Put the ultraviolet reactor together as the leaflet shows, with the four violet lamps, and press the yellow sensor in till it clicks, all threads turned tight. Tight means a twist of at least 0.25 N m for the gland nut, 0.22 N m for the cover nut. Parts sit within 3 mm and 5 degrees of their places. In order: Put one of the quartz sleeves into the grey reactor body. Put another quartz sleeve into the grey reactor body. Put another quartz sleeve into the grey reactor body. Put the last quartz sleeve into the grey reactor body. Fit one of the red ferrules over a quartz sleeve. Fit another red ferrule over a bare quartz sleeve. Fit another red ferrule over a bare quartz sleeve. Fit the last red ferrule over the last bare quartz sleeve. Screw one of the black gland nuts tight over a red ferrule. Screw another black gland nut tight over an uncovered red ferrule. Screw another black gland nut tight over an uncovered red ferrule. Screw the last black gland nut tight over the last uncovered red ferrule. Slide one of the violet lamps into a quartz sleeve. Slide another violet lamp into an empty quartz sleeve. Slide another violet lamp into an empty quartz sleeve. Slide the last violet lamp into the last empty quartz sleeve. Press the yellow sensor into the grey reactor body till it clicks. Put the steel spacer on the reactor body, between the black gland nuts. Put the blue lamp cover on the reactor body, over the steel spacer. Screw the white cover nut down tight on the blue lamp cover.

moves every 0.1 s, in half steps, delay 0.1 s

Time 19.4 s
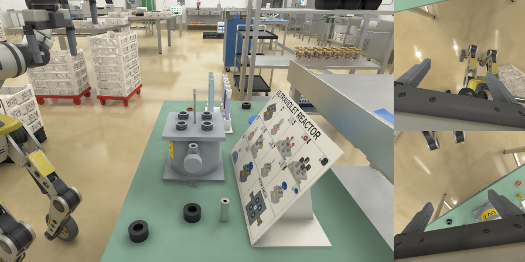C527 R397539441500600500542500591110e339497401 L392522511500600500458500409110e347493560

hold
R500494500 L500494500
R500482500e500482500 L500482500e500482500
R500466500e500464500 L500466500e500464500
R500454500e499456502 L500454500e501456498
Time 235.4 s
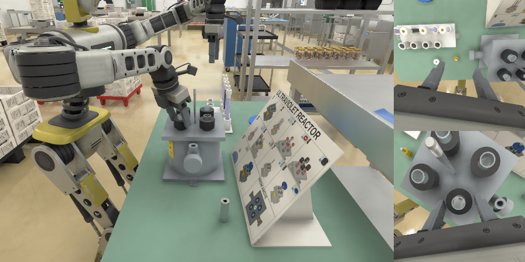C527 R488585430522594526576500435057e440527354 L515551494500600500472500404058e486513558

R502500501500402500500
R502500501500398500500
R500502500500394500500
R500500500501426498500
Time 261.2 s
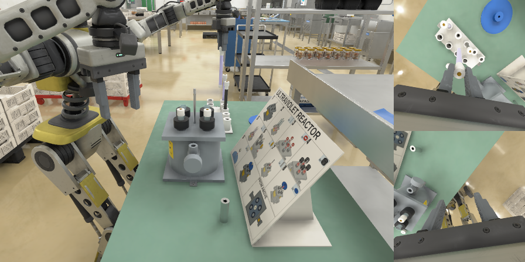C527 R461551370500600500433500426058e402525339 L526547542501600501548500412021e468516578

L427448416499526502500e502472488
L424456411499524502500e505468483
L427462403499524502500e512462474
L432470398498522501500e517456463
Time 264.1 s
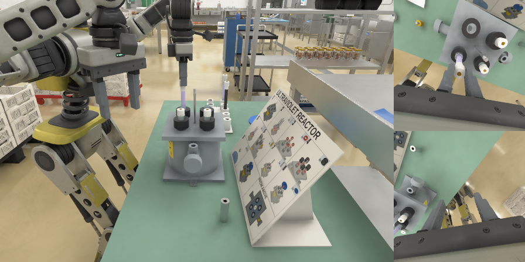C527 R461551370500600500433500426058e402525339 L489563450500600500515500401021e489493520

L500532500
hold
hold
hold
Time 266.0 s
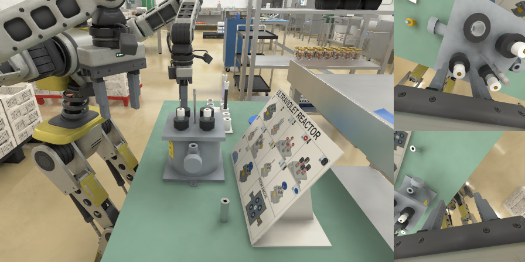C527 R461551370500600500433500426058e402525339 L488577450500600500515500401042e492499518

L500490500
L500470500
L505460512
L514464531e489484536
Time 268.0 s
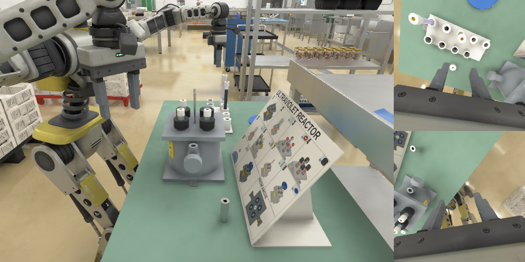C527 R461551370500600500433500426058e402525339 L522564534500600499512499401042e466519580

L543538607
L542546598
L532550576
L520550544
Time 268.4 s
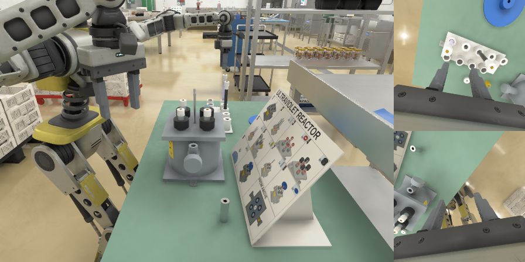C527 R461551370500600500433500426058e402525339 L532574560500600499511499401042e464524583

L511548518e502516501
L505546506e499518502
L501536502
L500516500
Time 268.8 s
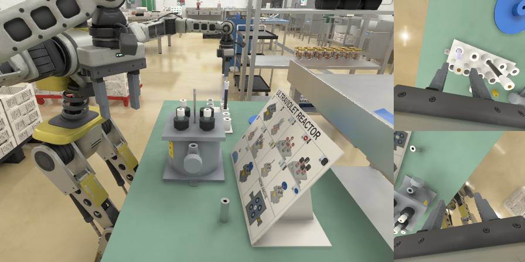C527 R461551370500600500433500426058e402525339 L535583566500600500511500401042e465528583

L500504500
hold
hold
L500500500500500500460
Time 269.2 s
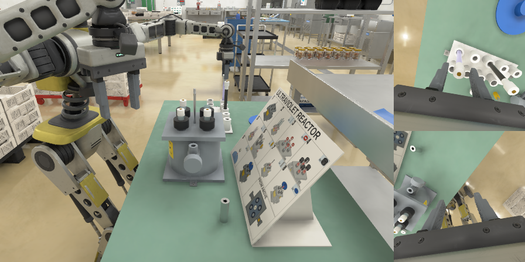C527 R461551370500600500433500426058e402525339 L535587566500600500511500401042e465528583

L500500500500500500460
L500500500500500500472
hold
L500488500
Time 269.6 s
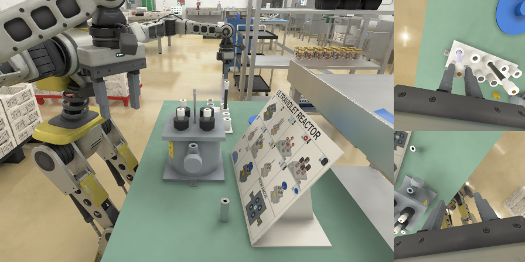C527 R461551370500600500433500426058e402525339 L535587566500600500511500401022e465528583

L500466500
L500448500
L500442500
L501444498
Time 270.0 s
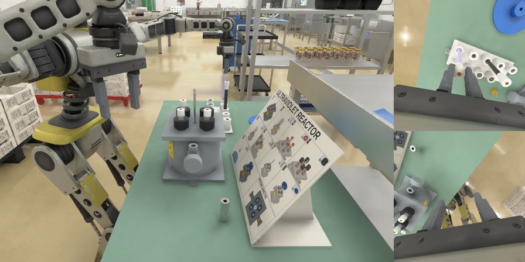C527 R461551370500600500433500426058e402525339 L535578566501600500511500401021e464527583

L499444498
L494442486
L485438466500502500500
L475438443
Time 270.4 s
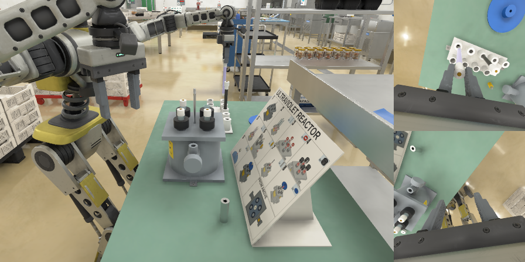C527 R461551370500600500433500426058e402525339 L534566564500600500511500401021e465525582

L465440421
L459444406e507472490
L456448401499502502500e511466484
L455452399
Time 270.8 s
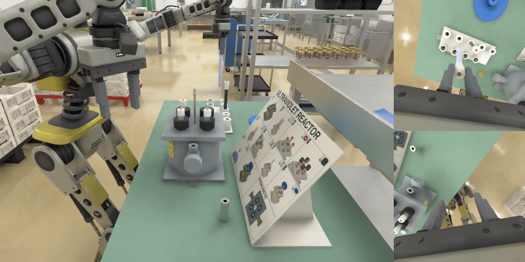C527 R461551370500600500433500426058e402525339 L526552546501600500510500401021e466520581

L456456397
L454458396
L454460395e523454463
L457462393499502502500e523448457
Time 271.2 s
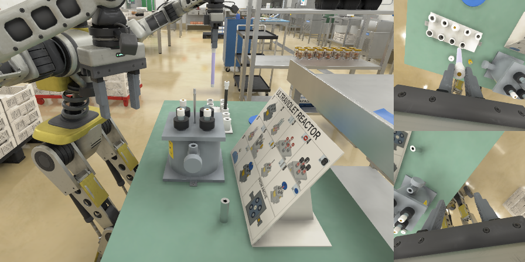C527 R461551370500600500433500426058e402525339 L516543524500600501509501400021e470513575

L459462392e526448447
L462464391498502499500e526450439
L464466389498502499500e524448432
L467470386e525450422
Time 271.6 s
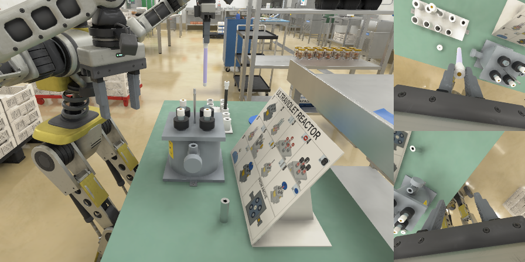C527 R461551370500600500433500426058e402525339 L508535503500600501508501400021e476501564

L474474384e524454413
L484482385e524462407
L498492387498502499500e521472402
L512502389e521484400
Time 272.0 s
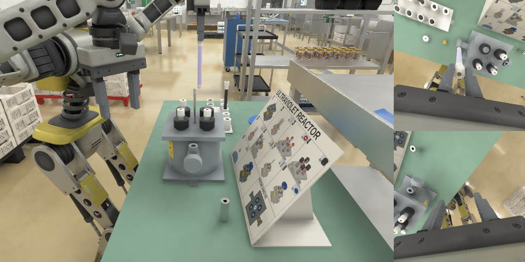C527 R461551370500600500433500426058e402525339 L502529475500600501507501400021e481491545

L524512392e520496397
L527516408e517504409
L524514432e510506430
L516508459498502499500
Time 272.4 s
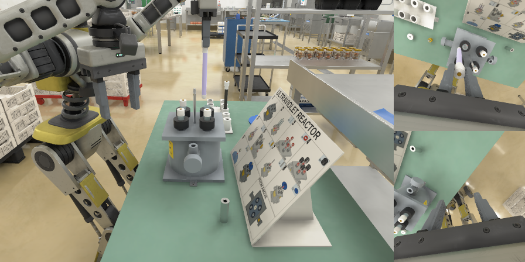C527 R461551370500600500433500426058e402525339 L507532453500600501507501400021e485489523

L509504484
L503500497
hold
hold
L502516501
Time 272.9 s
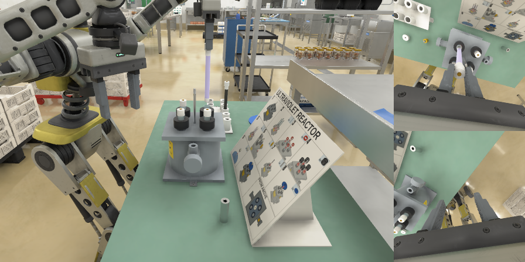C527 R461551370500600500433500426058e402525339 L508532449500600500506500400021e486490517

L502534501
L502546501
L502552501
L500570500
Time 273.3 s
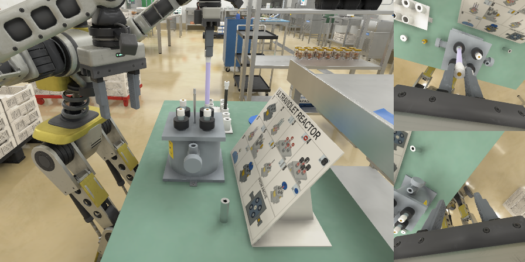C527 R461551370500600500433500426058e402525339 L509539449500600500506500400021e488492518

L500590500e517526505
L500600500e518530503
L500598500e519534499
L500582500
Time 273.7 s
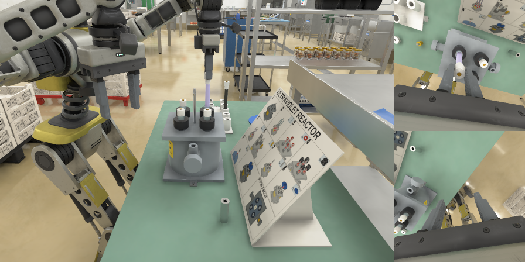C527 R461551370500600500433500426058e402525339 L509557449500600500506500400021e492498519

L499560502
L499532502
L500510500
hold
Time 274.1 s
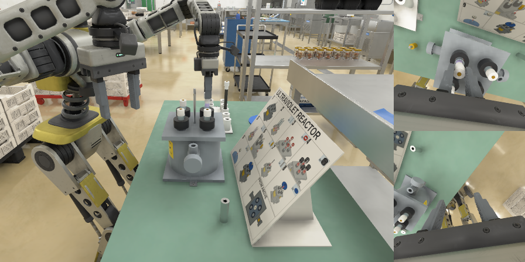C527 R461551370500600500433500426058e402525339 L509571450500600500506500400021e494504519

hold
L500504500
L498510499
L498514499
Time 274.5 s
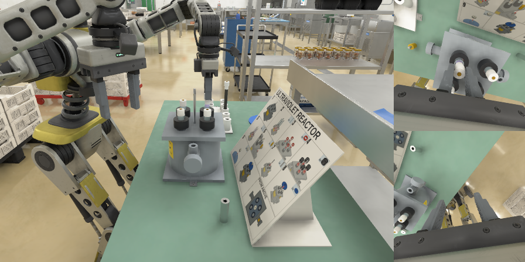C527 R461551370500600500433500426058e402525339 L509572449500600500506500400021e494504519

L500516500
L500520500
L500524500
L500516500
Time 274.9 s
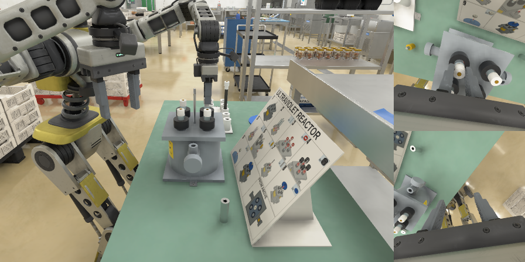C527 R461551370500600500433500426058e402525339 L508576449500600500506500400021e495506519

hold
hold
L500500500500500500522
hold
hold
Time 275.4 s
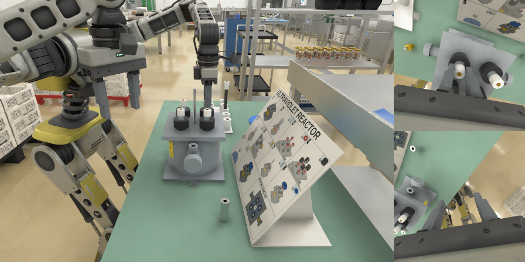C527 R461551370500600500433500426058e402525339 L508578449500600500506500400026e496507519

hold
L500496500
L500478500
L499462504
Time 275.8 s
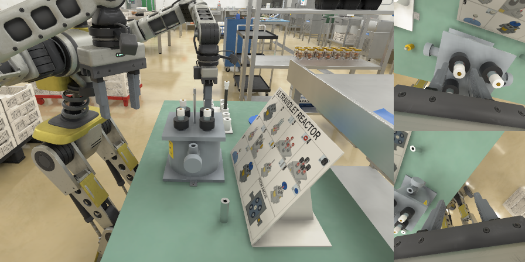C527 R461551370500600500433500426058e402525339 L508577449500600500506500400043e496506519

L494464519
L488476540502498501500e489480538
L481490570e486484569
L473504596500498500500e482494597
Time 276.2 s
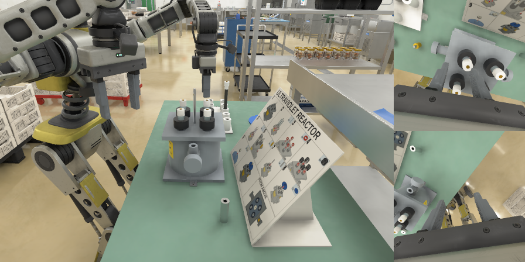C527 R461551370500600500433500426058e402525339 L506570456500600500507500400043e494503524

L469522610e479508606
L468540607e477524604
L470560600502498501500e476532593
L473576592502496501500e476540581
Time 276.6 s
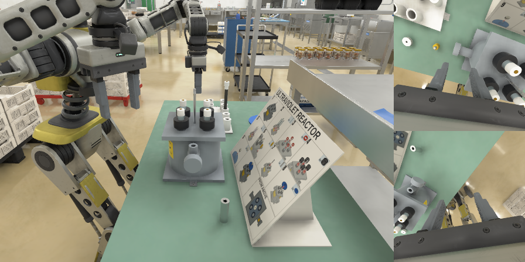C527 R461551370500600500433500426058e402525339 L500576479501600500508500400043e489504546

L476588581e479548569
L479596571499498502500e484570562
L484604554e491578545
L489604538502498501500e499570525
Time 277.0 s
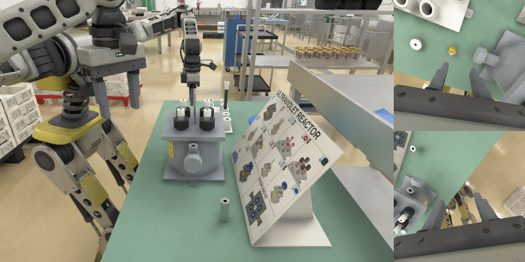C527 R461551370500600500433500426058e402525339 L495596496500600499510499400043e484516562

L494586521e504554507
Re498496499 L500560508e504538501
L499532504
hold
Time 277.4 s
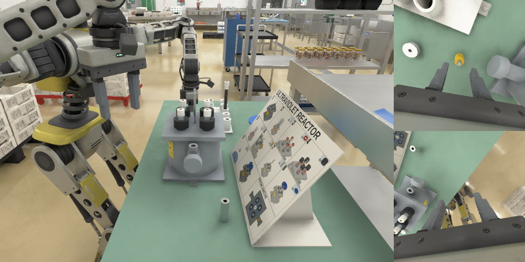C527 R461551370500600500433500426058e402525339 L494613500499600500510500401043e485529565

hold
hold
L501526498
L501550498
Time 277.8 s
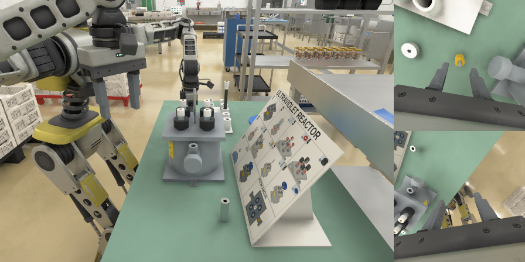C527 R461551370500600500433500426058e402524339 L494614500500600500510500401043e485529565

L501556498
Re498500499 L500548500e503536497
L500528500498500499500
hold
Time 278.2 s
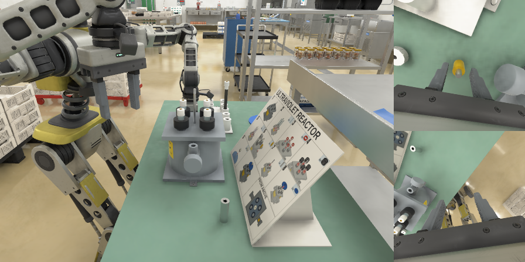C527 R461551370500600500433500426058e402524339 L493626500499600501511501401043e487536563

hold
hold
R500500500500500500485 L500500500500500500460
L500500500500500500460
L500500500500500500460
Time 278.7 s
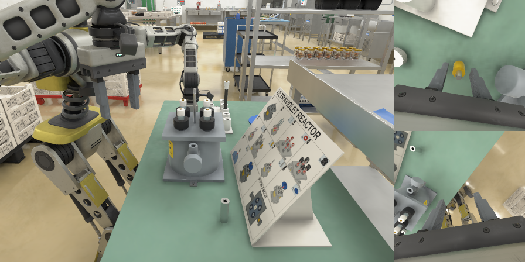C527 R461551370500600500433500426057e402524339 L494626500500600500511500401043e487537563

L500500500500500500490
R501484502500488500500 L500486500500500500490
R503458503500466500500 L500462500501500498490
R507438511500444500500e522466509 L501436498501492498500
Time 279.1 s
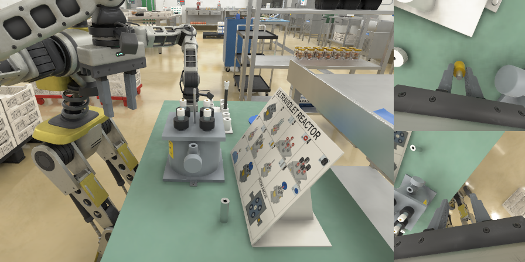C527 R461550370500600500435500424043e403524339 L494625500500600500511500401023e486536564

R515432521500424500500e525444516 L499414496500478500500
R521440533500412500500e525434522 L502400486499460502500
R528458546500408500500e525430528 L506392475499444502500
R535476550500410494500e522446525 L509394463499436504500
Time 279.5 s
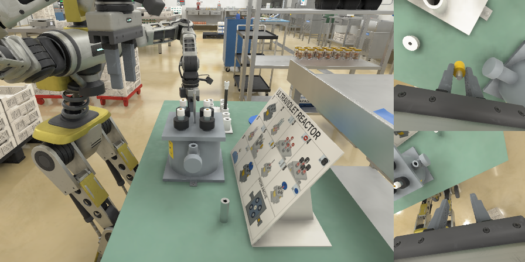C527 R464536374500600500484500401043e408513343 L494607498501600499527499404023e484530567

R538492553505412483500e517480511 L510402453496434507500
R540502556512414472500e511508499 L509412440487434517500
R539506558520418466500e501524490 L508420429470436531500
R540504562532422462500 L508422425454442536500
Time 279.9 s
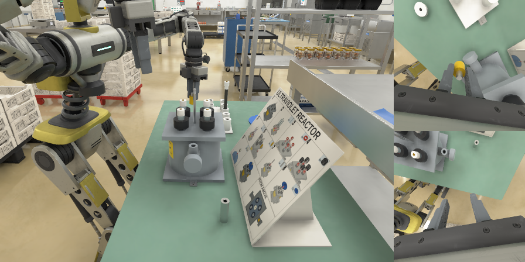C527 R473533386510599506550501413043e412507346 L496585488495600494570499429023e486521562

R539502566543428461500 L508422425442448535500
R536502567553436463500 L510424426433458534500
R534498569562442468500 L512420424426468530500
R538496570567458470500 L512414424422478529500e485534523
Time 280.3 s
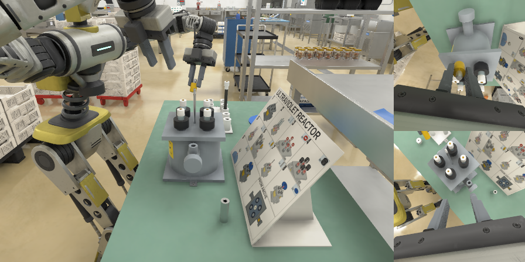C527 R481534401523586545588501453043e412516343 L497567472479584450592500462023e483524567

R543494573575480472500 L512408424419490526500e498540506
R547492579581494474500 L516402425418498524500e514552489
R552488584585500475500e505542497 L518400426422500523500e525558472
R550490577575502479500 L517412434436498519500e527552464
